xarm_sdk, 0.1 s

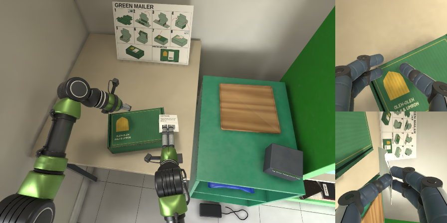R 646 -178 167, 98 0 -18, 18 0 98, 0, tips 0 -6 145, 12 7 146, -12 5 147. L 770 11 183, 48 -9 -87, -42 -90 -13, 23, tips 0 21 145, 12 -20 146, -12 -20 146. Base. Camera 339 -190 859, 49 1 -87, -4 -100 -4
right.set_servo_cartesian([646.3, -177.7, 167.1, 100.2, 0.3, 90.1])
right.set_gripper_position(0)
right.move_thumb(0.0, -6.3, 144.5)
right.move_index(11.5, 6.5, 146.1)
right.move_middle(-11.5, 4.7, 146.6)
left.set_servo_cartesian([769.6, 10.5, 183.2, -171.5, -27.8, -28.8])
left.set_gripper_position(158)
left.move_thumb(0.0, 21.0, 145.4)
left.move_index(11.5, -19.6, 146.4)
left.move_middle(-11.5, -19.6, 146.4)
base.move(0.0, 0.0, 0.0)

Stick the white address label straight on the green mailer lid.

right.set_servo_cartesian([664.4, -106.4, 165.2, 100.3, 0.2, 93.6])
right.set_gripper_position(3)
right.move_thumb(0.0, 8.1, 137.0)
right.move_index(11.5, -4.6, 141.1)
right.move_middle(-11.5, -8.7, 140.2)
left.set_servo_cartesian([769.7, 10.6, 183.1, -171.5, -27.8, -28.8])
left.set_gripper_position(160)
left.move_thumb(0.0, 21.3, 145.1)
left.move_index(11.5, -19.4, 146.6)
left.move_middle(-11.5, -19.9, 146.5)
base.move(0.2, -0.1, 0.0)
